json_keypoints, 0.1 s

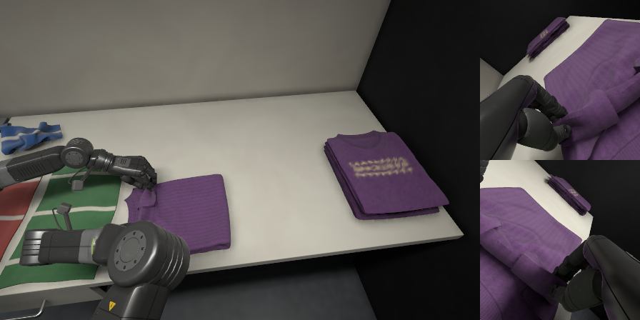R 426 44 850, 25 -19 -95, 75 -58 32, 3, tips 16 33 125, 21 51 126, 4 50 127, -13 49 122, -28 49 109. L 578 164 848, 17 -26 -95, -53 79 -31, 3, tips 15 -34 125, 22 -52 126, 3 -52 126, -13 -48 123, -27 -49 109. Base. Camera 310 -341 1525, 57 35 -75, 52 -86 0
{"right": {"points": [395.6, 66.8, 963.6, 417.0, 50.3, 846.1, 434.3, 36.8, 853.4], "thumb": [15.7, 32.8, 124.6], "index": [20.8, 51.3, 125.9], "middle": [4.5, 50.5, 126.7], "ring": [-13.0, 48.7, 122.3], "little": [-28.0, 48.9, 109.1]}, "left": {"points": [556.8, 194.5, 962.4, 571.6, 172.8, 844.7, 583.9, 154.5, 851.9], "thumb": [14.6, -33.8, 124.8], "index": [21.7, -51.6, 126.0], "middle": [2.6, -52.4, 126.1], "ring": [-12.7, -48.1, 122.5], "little": [-27.2, -49.2, 109.2]}, "base": [0.0, 0.0, 0.000]}

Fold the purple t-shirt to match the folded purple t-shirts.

{"right": {"points": [396.8, 66.6, 959.9, 418.3, 49.5, 842.6, 433.4, 37.8, 848.8], "thumb": [19.6, 70.6, 106.7], "index": [18.8, 28.0, 114.6], "middle": [5.1, 38.1, 120.0], "ring": [-12.6, 47.6, 121.5], "little": [-27.9, 48.9, 109.1]}, "left": {"points": [557.4, 194.0, 958.5, 572.9, 171.1, 841.3, 583.6, 155.3, 847.5], "thumb": [19.6, -72.1, 106.0], "index": [18.5, -29.3, 115.9], "middle": [4.7, -40.2, 119.6], "ring": [-12.4, -46.8, 121.9]}, "base": [0.1, -0.2, 0.000]}
